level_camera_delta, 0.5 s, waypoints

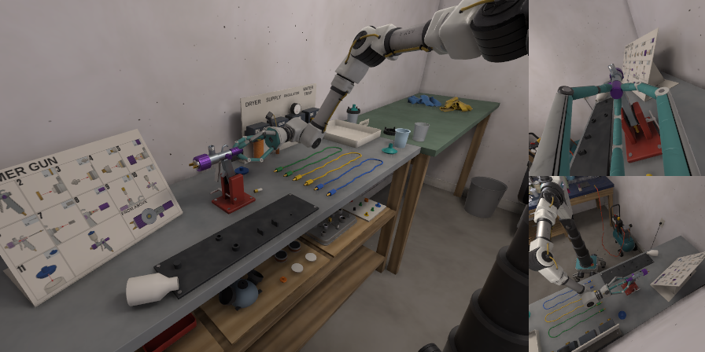R -89 346 852, -73 0 -68, -40 81 43, 18, tips 0 -16 198, 14 7 199, -12 9 199. Base. Camera 530, -1 46 89, 100 2 0

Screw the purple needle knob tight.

R501499500499500499505t500497500i501502500m498501500 B500500500
